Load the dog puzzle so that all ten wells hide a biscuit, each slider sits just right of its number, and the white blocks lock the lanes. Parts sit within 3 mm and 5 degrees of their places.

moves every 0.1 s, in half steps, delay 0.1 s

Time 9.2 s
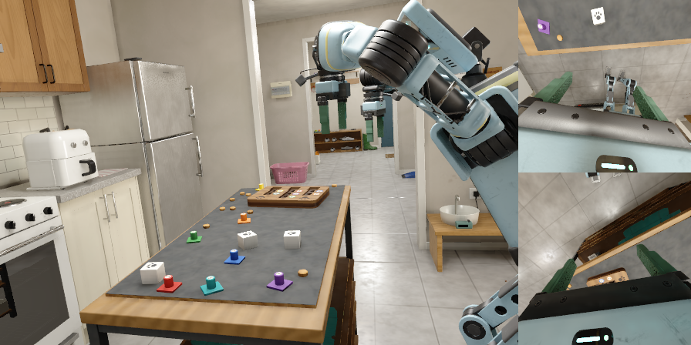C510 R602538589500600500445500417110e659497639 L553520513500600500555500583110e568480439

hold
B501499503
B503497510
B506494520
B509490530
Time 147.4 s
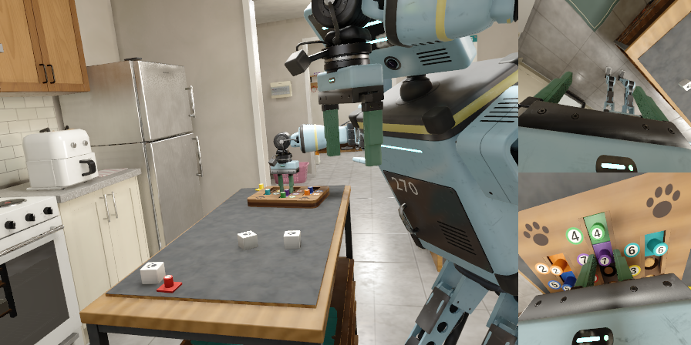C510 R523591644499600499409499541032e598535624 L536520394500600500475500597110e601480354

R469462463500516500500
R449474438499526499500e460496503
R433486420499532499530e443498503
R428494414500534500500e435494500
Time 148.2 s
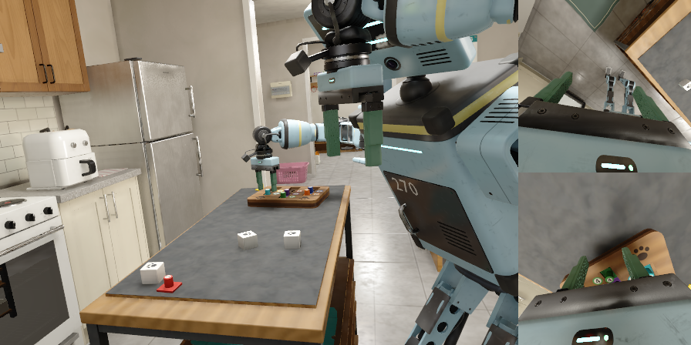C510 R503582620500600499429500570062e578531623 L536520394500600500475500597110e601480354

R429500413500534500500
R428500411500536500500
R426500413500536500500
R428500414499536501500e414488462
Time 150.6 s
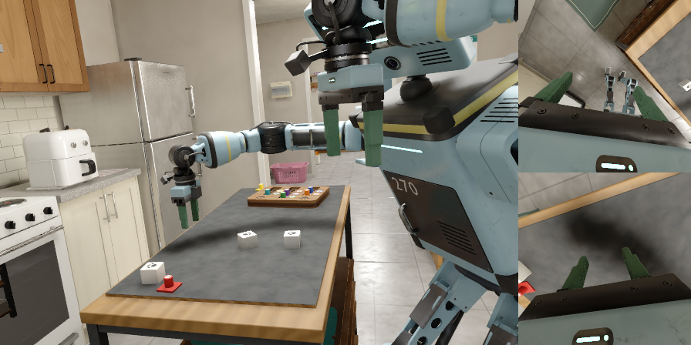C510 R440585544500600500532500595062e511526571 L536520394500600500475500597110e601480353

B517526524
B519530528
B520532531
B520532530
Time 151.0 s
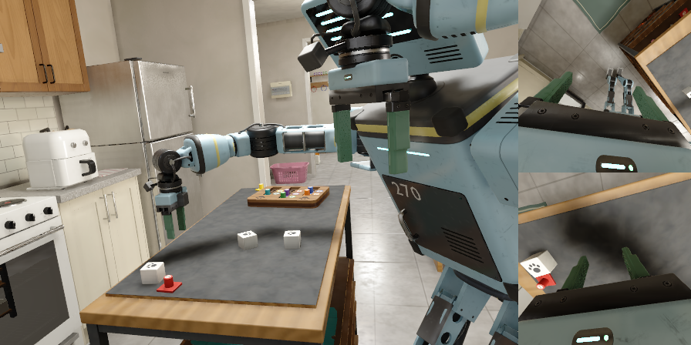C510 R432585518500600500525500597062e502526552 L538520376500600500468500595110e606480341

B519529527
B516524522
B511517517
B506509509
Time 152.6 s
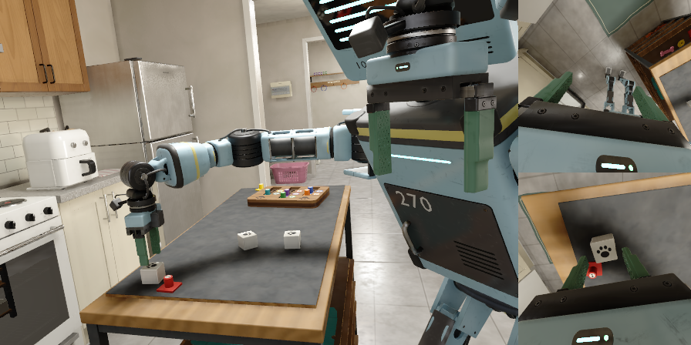C510 R425587483500600500516500599062e491527522 L544520351500600500459500591110e615480323

R500540500
R500522500
R500508500
hold
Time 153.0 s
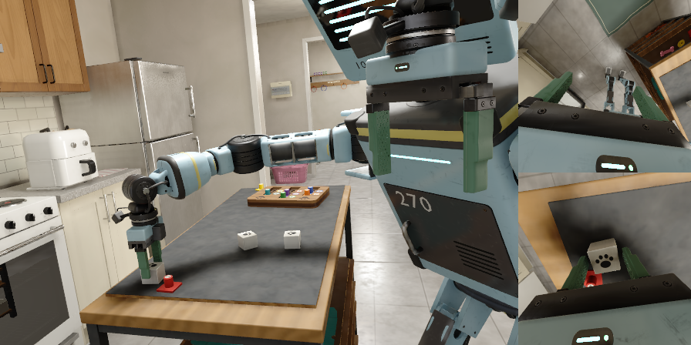C510 R425596483500600500517500599062e491531521 L544520352500600500459500591110e615480323

hold
R500500500500500500476
hold
hold
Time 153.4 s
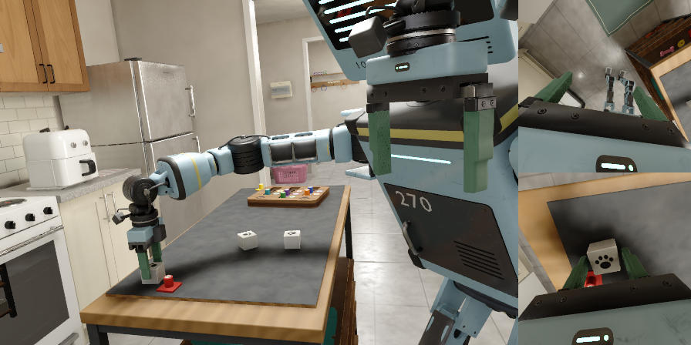C510 R425596483500600500517500599060e491531521 L544520352500600500459500591110e615480323

hold
hold
R500494500
R500484500
R501462504500496500500
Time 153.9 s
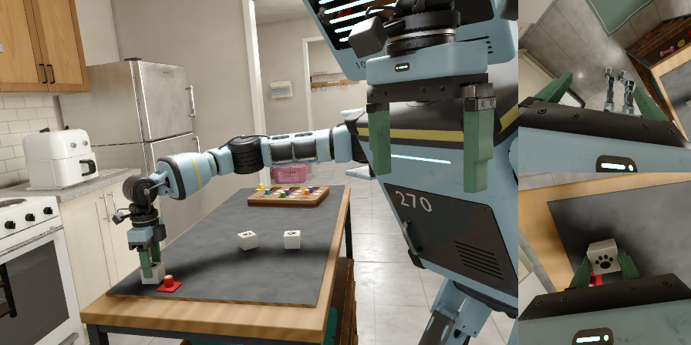C510 R425596483500600500517500599045e491531521 L544520352500600500459500591110e615480323

R507442510500490500500
R520426528500486500500
R534426551500484500500
R547444572500482500500
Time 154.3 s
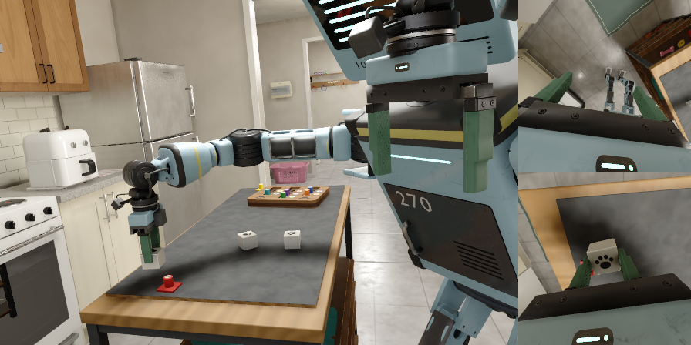C510 R427585485499600500510500599045e492526527 L544520351500600500459500591110e615480323

R557470585500482500500
R562488590500482500500
R562496590501482499500
R562500590501482499500
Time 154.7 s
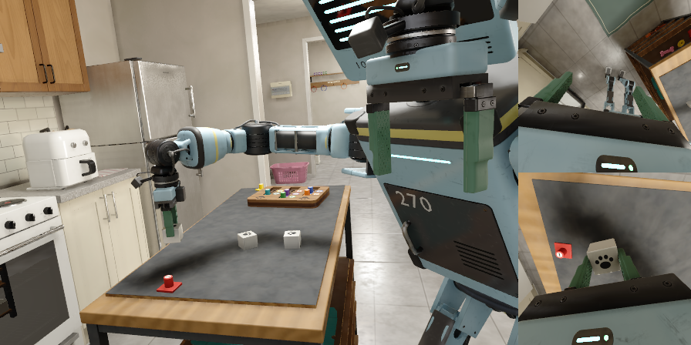C510 R436577500498600500499500600045e501523548 L544520352500600500459500591110e615480323

R562500590500482500500
R562500590500482500500
R562500590501482499500
R562500590501482499500
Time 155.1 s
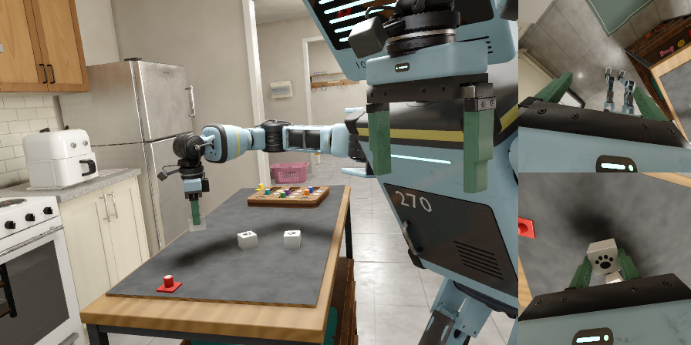C510 R452576522498600500483499599045e516526566 L544520352500600500459500591110e615480323

R564500589500482500500
R564500589500482500500
R564500589501482499500
R564498589503482500500e586522538 Le500500500
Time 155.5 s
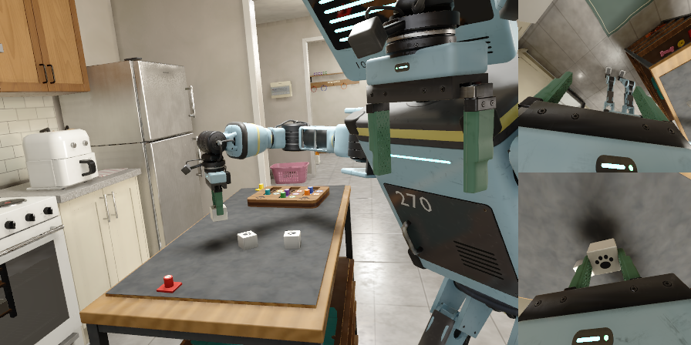C510 R466577542497600500470499595045e534528579 L544520352500600500459500591110e615480323

R564498589501482501500e589528532
R564500589500482500500e588526525
R565500590501482499500e583520518
R564500589501482499500e582516514
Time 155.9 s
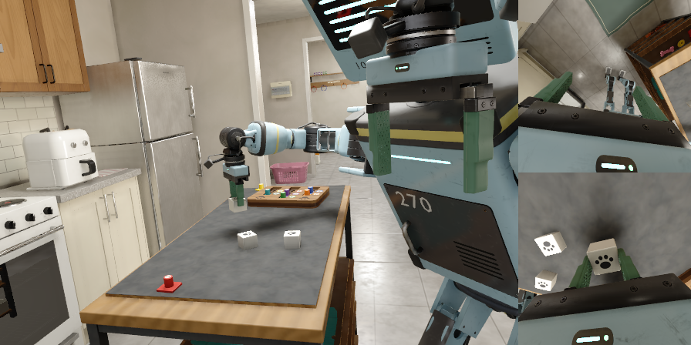C510 R480577561497600501457498590045e553533586 L544520352500600500459500591110e615480323

R565500588501482501500e582516508
R565500588501482501500e581502504 Le500500500
R565498588501482501500e575492501
R565498588501482499500
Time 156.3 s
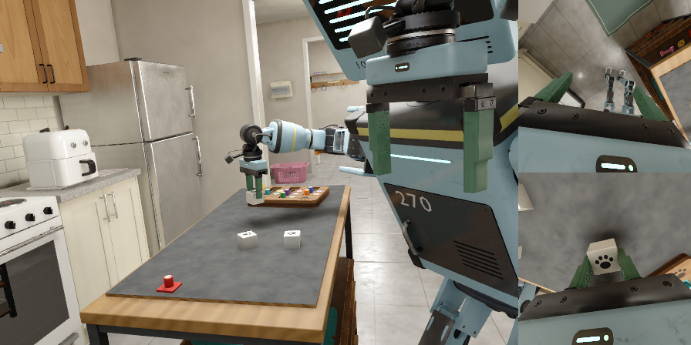C510 R494577580496600501445497584045e571536588 L544520352500600500459500591110e615480323

R565500588501482499500
R565500588503482500500e558502493
R565500588501482501500e554502491
R567500586501482501500e545502491
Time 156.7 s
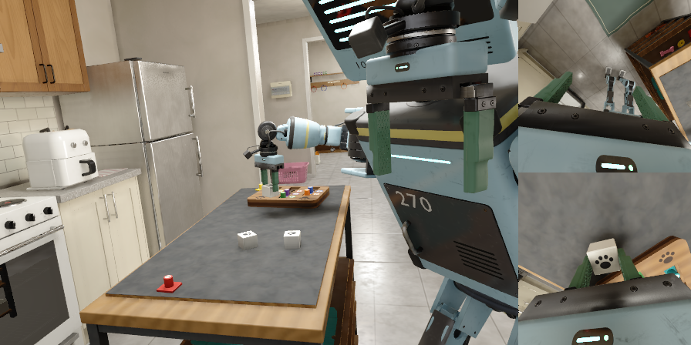C510 R506577597496600501436496577045e585535587 L544520351500600500459500591110e615480323

R567500586503482500500e540498491
R568500588503480500500e534498491
R567498589503480500500e527494493
R567498586501482499500e516494496
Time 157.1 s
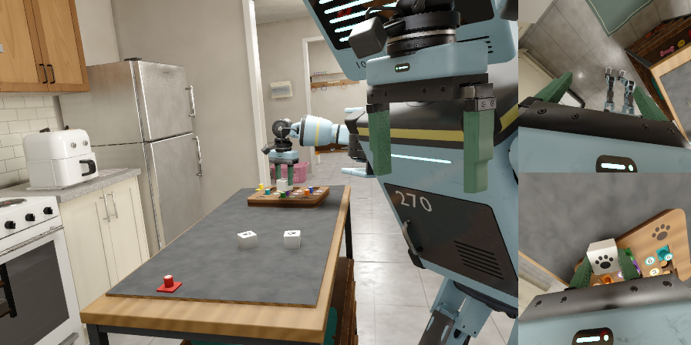C510 R522577618494600502425495566045e594535585 L544520351500600500459500591110e615480323

R567500586501482499500e513490496
R567500586503482500500e507490499
R570500586503482500500e500490500
R568504585503482500500e487492504
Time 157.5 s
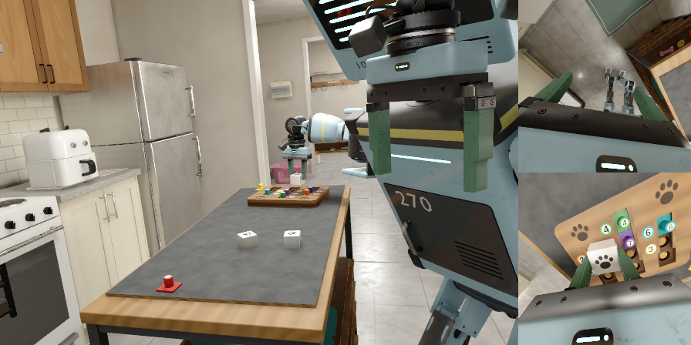C510 R535577634494600501418494556045e597533585 L544520352500600500459500591110e615480323

R565510582503482500500e477490509
R551518568503484500500e473498507
R537530548501488499500
R517536525501494499500
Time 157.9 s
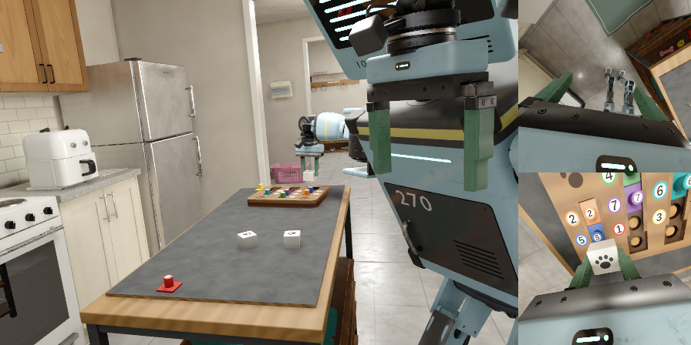C510 R551579653493600502411493544045e593532586 L544520352500600500459500591110e615480323

R504532507
R500520500
hold
hold
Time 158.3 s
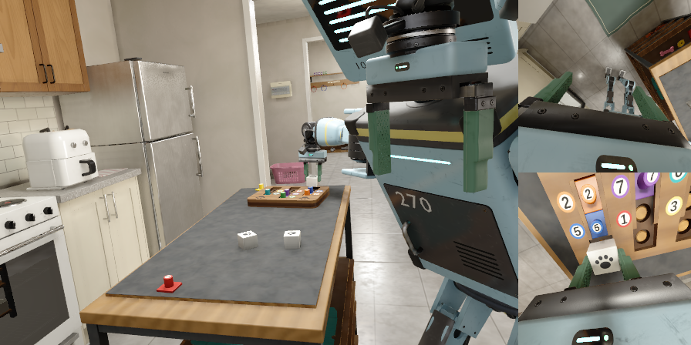C510 R553585657494600502409493542045e591534586 L544520352500600500459500591110e615480323

hold
R499506499
R499512499500500503500
R500514500
R501510499
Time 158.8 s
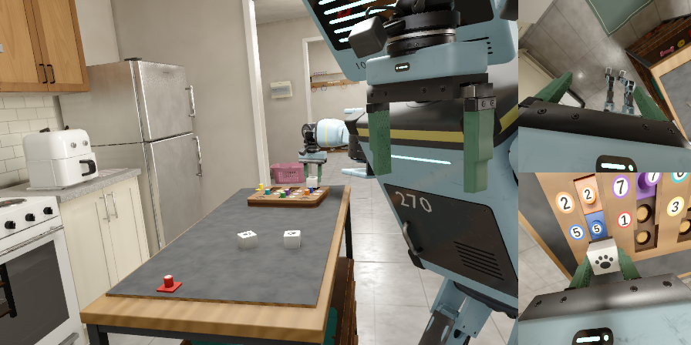C510 R553587656493600502409493542045e591535586 L544520351500600500459500591110e615480323

R501508499
R501506499
R500508500499500496500
R500510500496500493500
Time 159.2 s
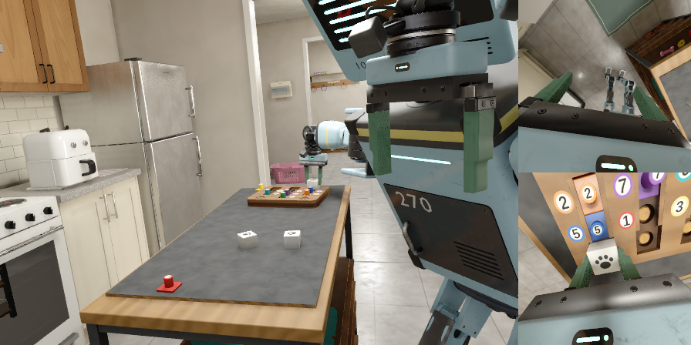C510 R553589656492600502409492542045e592536586 L544520352500600500459500591110e615480323

R497512500497500492500
R499512501497500492500
hold
R500502500
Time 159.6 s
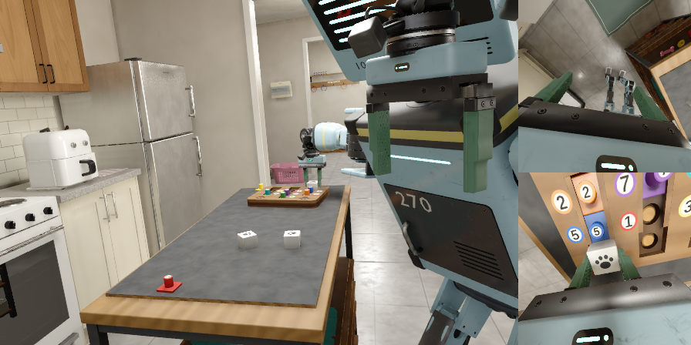C510 R553591656498600500409498542045e587536587 L544520352500600500459500591110e615480323

hold
hold
R500500500500500500511
hold
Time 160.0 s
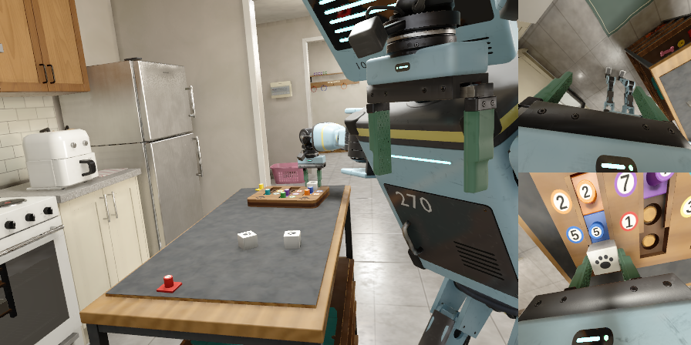C510 R553591656499600500409499542045e587536587 L544520351500600500459500591110e615480323

hold
hold
R500494500
R500482500
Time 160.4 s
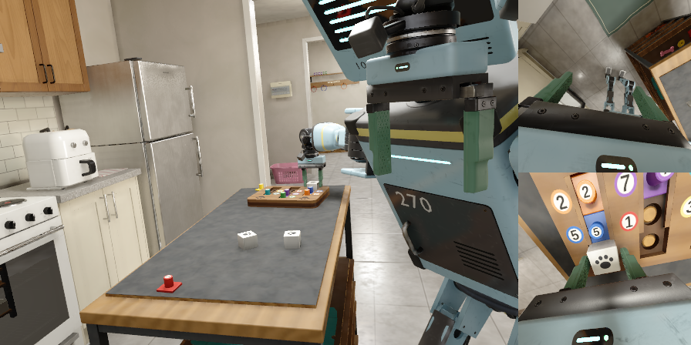C510 R553591656499600500409499542056e587536587 L544520352500600500459500591110e615480323

R500470500
R500466500
R491466492500502500500
R477466475500506500500
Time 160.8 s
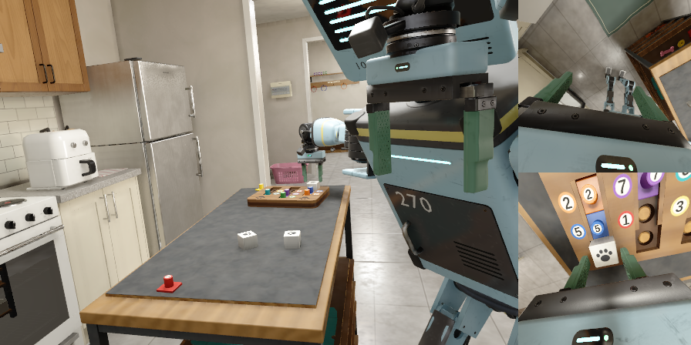C510 R553586656499600500409499542056e587533587 L544520351500600500459500591110e615480323

R463470452500512500500e528502494
R446480429500518500500e531508494
R433492417500520500484e527512493
R430498411499520499500e517510494
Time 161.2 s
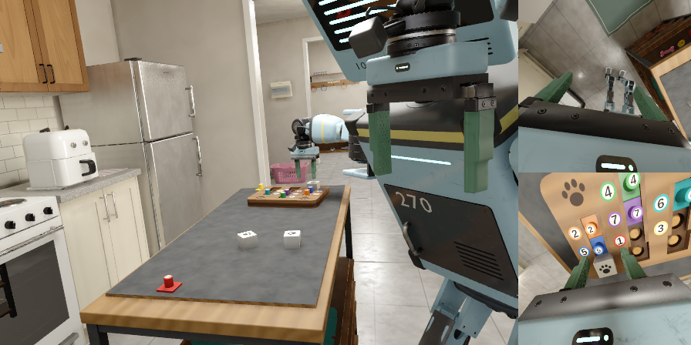C510 R544579645499600500414499551056e593533586 L544520352500600500459500591110e615481323

R432502412497522500500e506512497
R432502410499522501500e497514500
R432502410499520501500e490512501
R432500410499520501500
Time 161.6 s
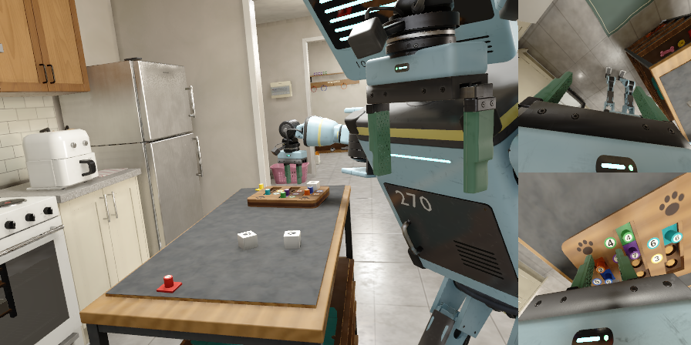C510 R529580625499600500423499564040e595535585 L544520351500600500459500591110e615480323

R433500411499520501500e480486506
R436502408497520500500e476480507
R438502407499522499500e463490509
R436500408500522500500e455498509
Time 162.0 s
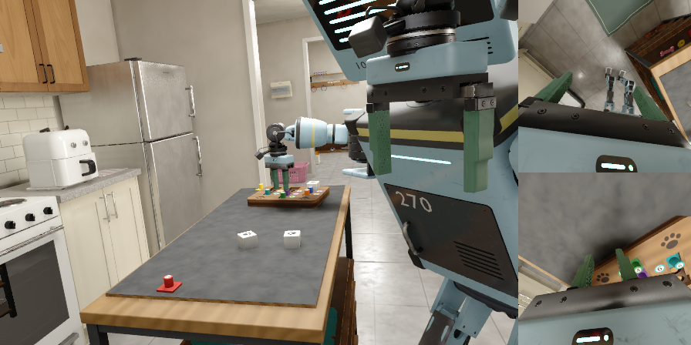C510 R515580606499600500433500574040e590533587 L544520352500600500459500591110e615480323

R438500410499520501500e453500507
R438500410499520501500e446498506
R439500408500522500500e441496506
R440500407500522500500e432498503
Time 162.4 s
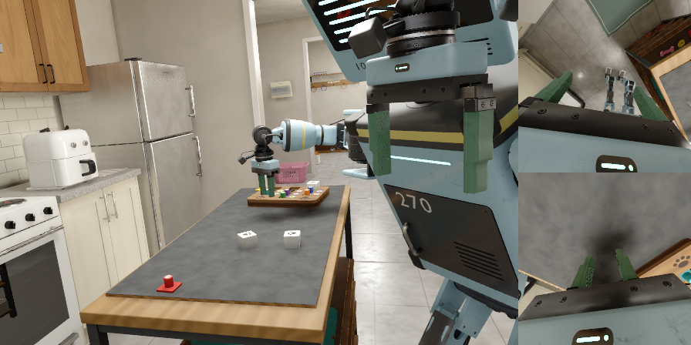C510 R501580586499600500446500584040e580532588 L544520352500600500459500591110e615481323

R440500407499520501500e432496500
R442504405499520499500e422496496
R442498405499522501500e418496492
R442500405499522501500
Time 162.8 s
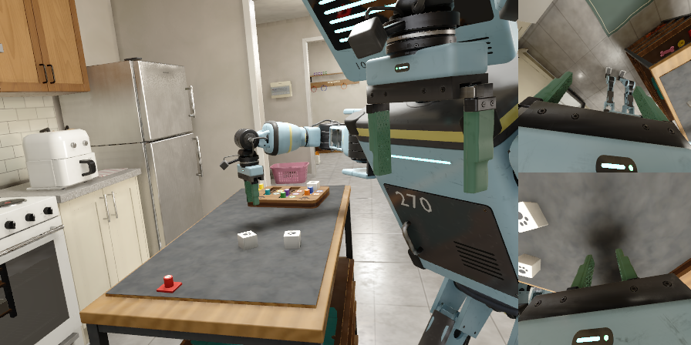C510 R489580566500600500459500591040e564532588 L544520352500600500459500591110e615480323

R445500405500520500500
R445502405500520500500
R443500404500520500500
R446500404500520500500
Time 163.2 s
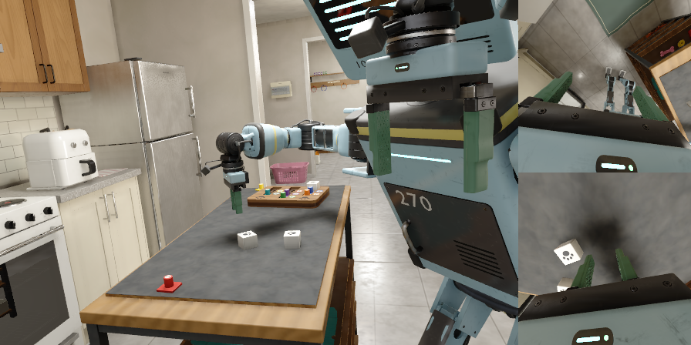C510 R476580545500600500474500597040e545529584 L544520351500600500459500591110e615480323

R447500403499520501500
R447500403499522501500
R447500403499522501500
R447500403500520500500
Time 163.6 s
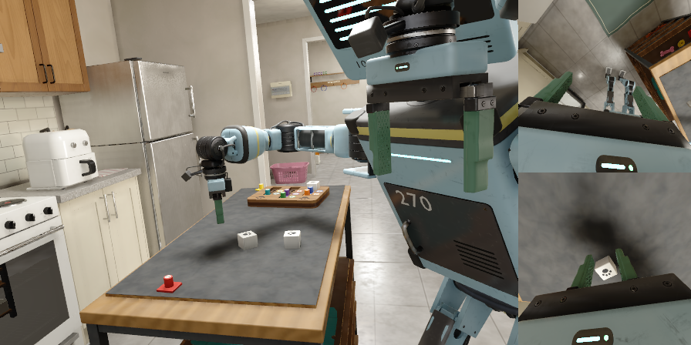C510 R465580524500600500489500599040e526528575 L544520352500600500459500591110e615480323

R449502401500520500500
R449500401500520500500e426490424
R450500403499520501500e435490424
R452498401499520501500e438490415
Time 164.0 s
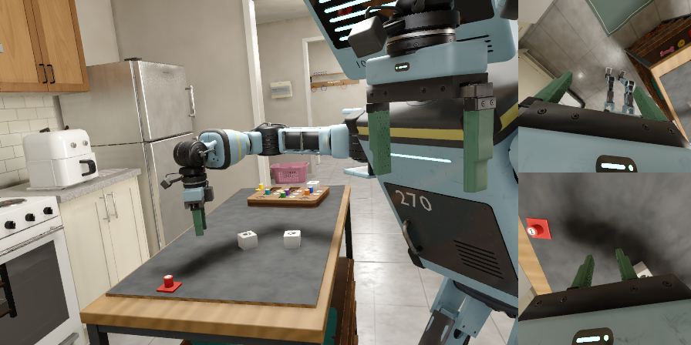C510 R453580503500600500505500600040e509527559 L544520352500600500459500591110e615480323

R454502401500520500500
R453502400501520501500
R456514405501520501500
R460522415499520501500
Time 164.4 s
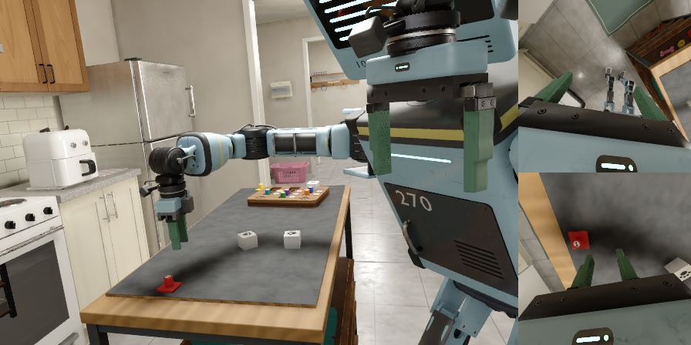C510 R443580481500600501520499598040e497526540 L544520352500600500459500591110e615480323

R472530438499518501500
R484534465499516501500
R493528484500510500500
R497516497500504500500
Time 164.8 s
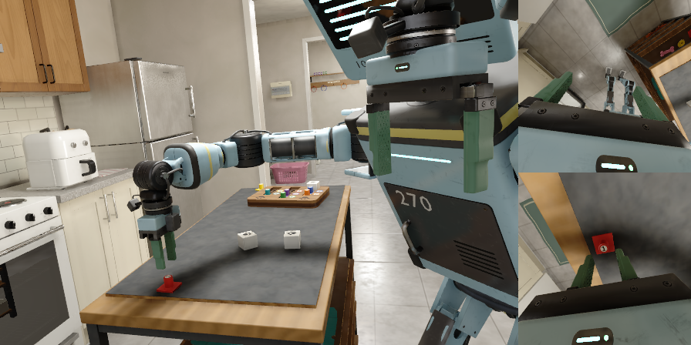C510 R438587470500600500532500595040e492528525 L544520351500600500459500591110e615480323

hold
hold
hold
R501510501
R501524501500502500500
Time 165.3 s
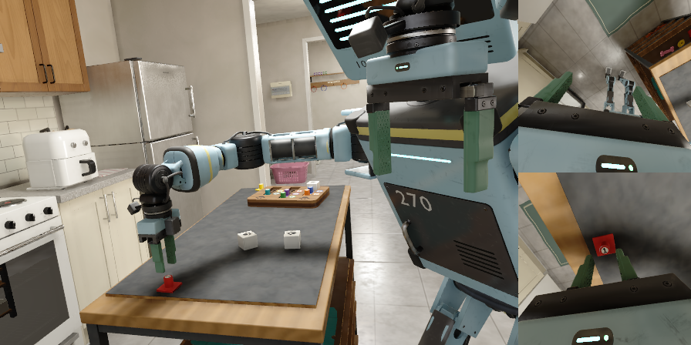C510 R438588469500600500533500594040e491529524 L544520352500600500459500591110e615480323

R499538501
R500542500
R500534500
R500520500500500500474
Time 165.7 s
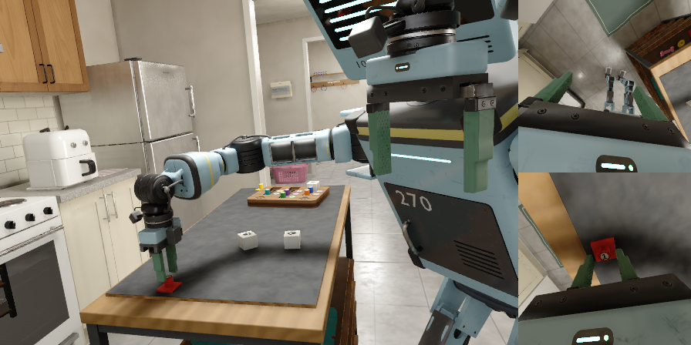C510 R438594470500600500534500594040e491532524 L544520352500600500459500591110e615480323

R500508500
hold
hold
hold
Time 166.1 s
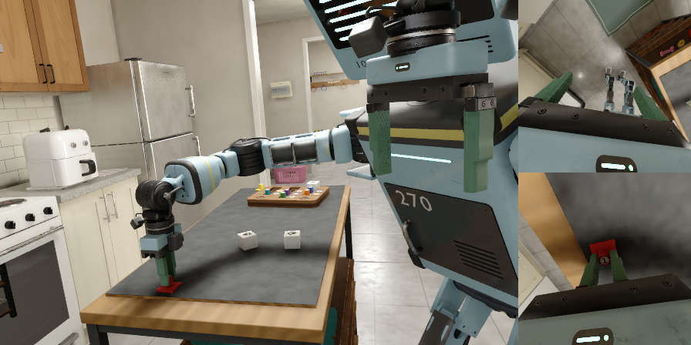C510 R438597469500600500534500594021e491534524 L544520351500600500459500591110e615480323

R500494500
R500484503500498500500
R503460506500488503500
R509440514500478503500
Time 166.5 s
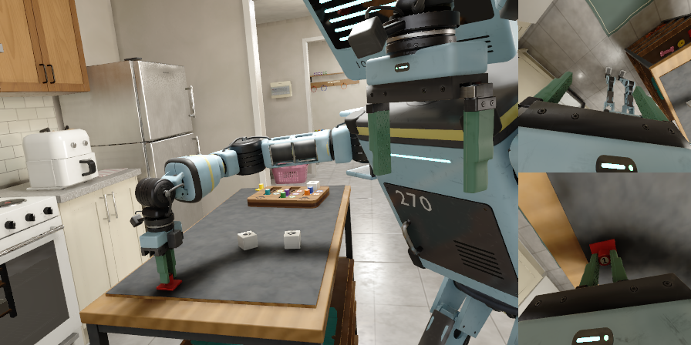C510 R438595470500600500532500595021e491533524 L544520351500600500459500591110e615480323

R524432538501466501500
R538438566500456500500
R550458586500452500500
R557478593501452501500e548486599
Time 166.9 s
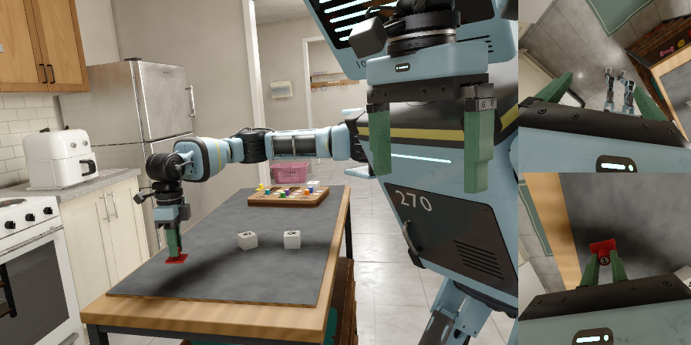C510 R444582480498600500505500600021e495527535 L544520351500600500459500591110e615480323

R560492596503450500500
R560496599503450500500
R560496599503452500500
R560496599503452500500
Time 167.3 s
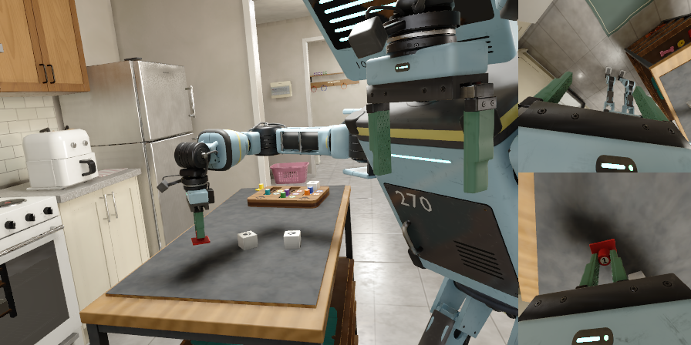C510 R455580498497600501473499596021e507526557 L544520351500600500459500591110e615480323

R558498597503452500500
R558498597503452500500
R558496597503452500500
R558496597501450501500
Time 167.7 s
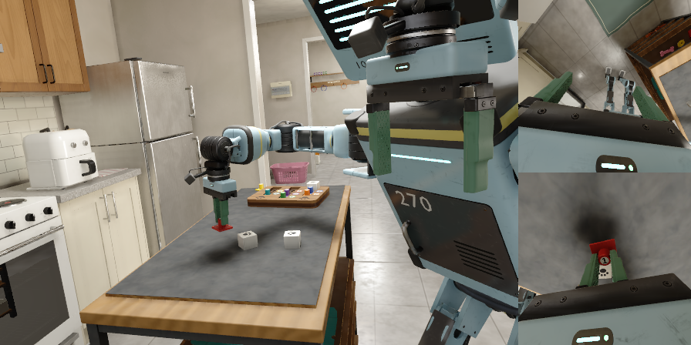C510 R470579522495600501437496578021e525528573 L544520352500600500459500591110e615480323

R558498597503450500500
R557498596503452500500e601514541
R553498589504452501500e593520531
R548498579504452501500
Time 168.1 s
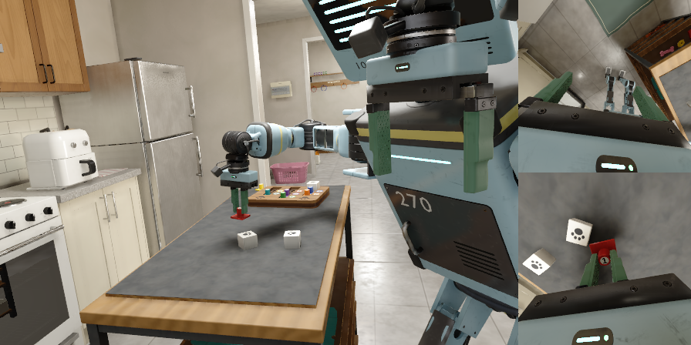C510 R481579541494600501416494554021e547529584 L544520352500600500459500591110e615480323

R537496559503460500500
R526500542503470500500
R511498523503484500500
hold
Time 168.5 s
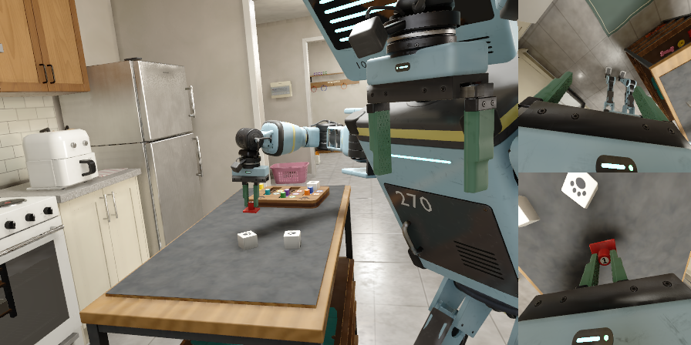C510 R489578555492600501404492526021e561532588 L544520352500600500459500591110e615480323

hold
hold
B499498499
B495494498
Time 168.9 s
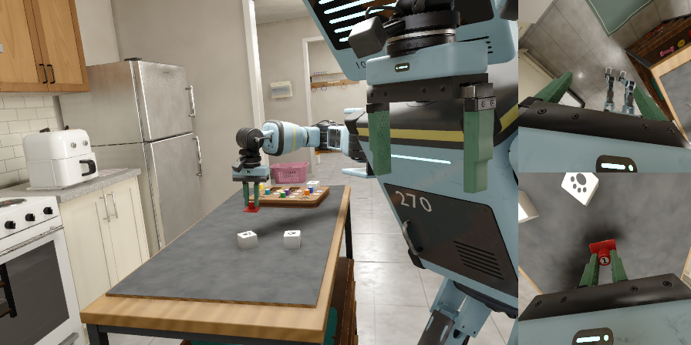C510 R489578555493600501403493525021e562532588 L544520352500600500459500591110e615480323

B490487496
B484481494
B480475492
B476471490
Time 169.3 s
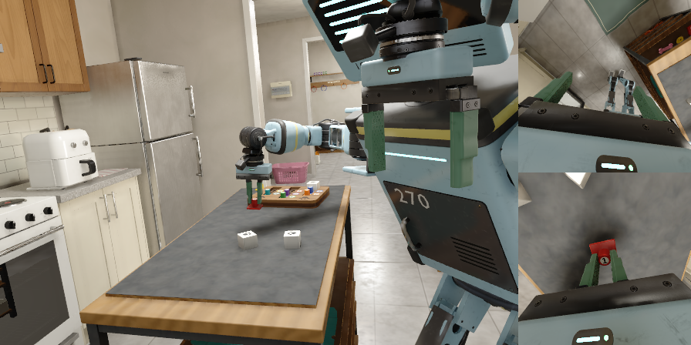C510 R493578564493600502404493527021e565532594 L545520360500600500460500592110e615480329

B474468489
B473466489
B473466489
B474467489
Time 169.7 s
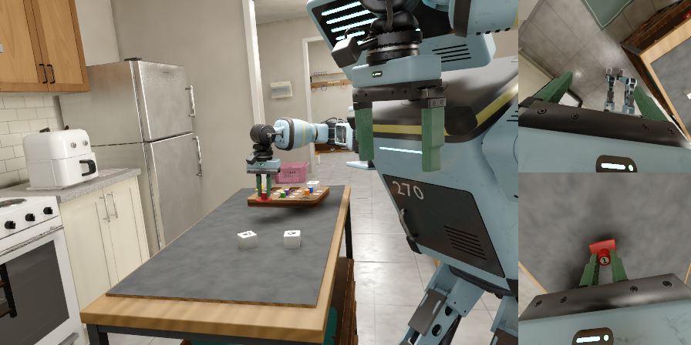C510 R501578586493600502405493530021e574532613 L546520380500600500463500593110e616480346

B475469490
B478473491
B483478493
B488484495
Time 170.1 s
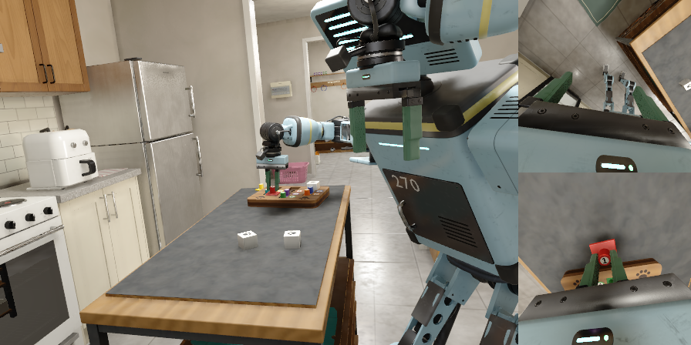C510 R509578605493600502406493533021e583532631 L549520398500600500466500594110e617480363

B492491497
R499500496 B497496498
B498496498
B495491497
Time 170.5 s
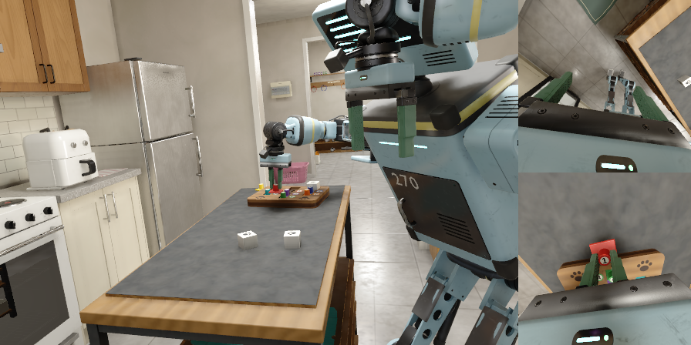C510 R512578610493600502406493533021e587532637 L549520403500600500467500594110e617480369

B490484496
B486477494
B483472492
B481469490
